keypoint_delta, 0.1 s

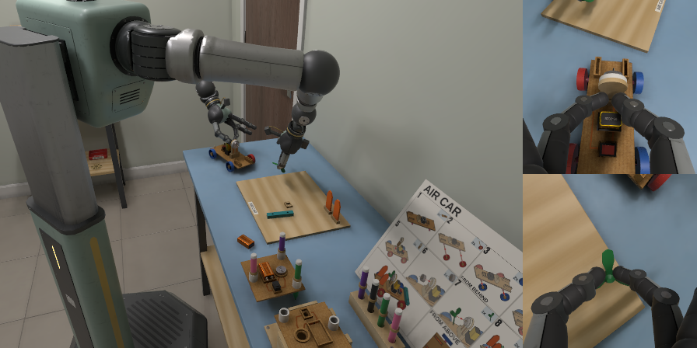R 83 668 1183, -25 92 29, 17 -26 95, 7, tips 0 -14 145, 23 95 135, 0 11 147, -23 98 134. L -99 649 1324, 47 64 -61, -79 0 -61, 3, tips 0 11 145, 23 -103 129, 0 -9 147, -23 -103 129. Base. Camera 743, 1 52 86, 100 -2 0

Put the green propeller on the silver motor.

R486514494462469550470467537t500501499i500501499m500498499r500501500 L500500500497500497504500503t500500500i500500500m500500500r500500500 B500500500
